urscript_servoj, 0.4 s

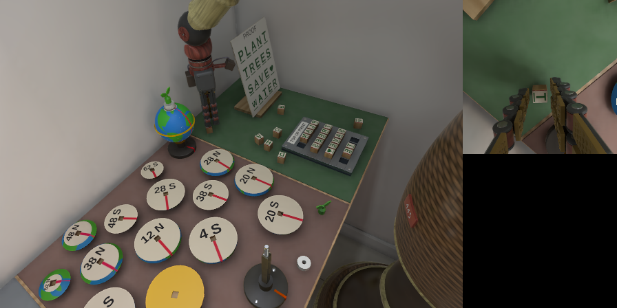R joints 25 53 38 42 0 47 -53, 697 -313 60, 0 0 -100, -46 89 0, 28. Torso joints 375. Base. Camera 438 338 602, 21 -66 -72, -97 -21 -8
servoj([0.4408, 0.9176, 0.6664, 0.7393, 0.0007, 0.8137, -0.9233])
rq_move(201)
set_torso([0.375])
set_base([0.000, 0.000, 0.0000])

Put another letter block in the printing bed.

servoj([0.4414, 0.9603, 0.6605, 0.7190, 0.0013, 0.7985, -0.9244])
rq_move(228)
set_base([0.000, 0.000, -0.0002])
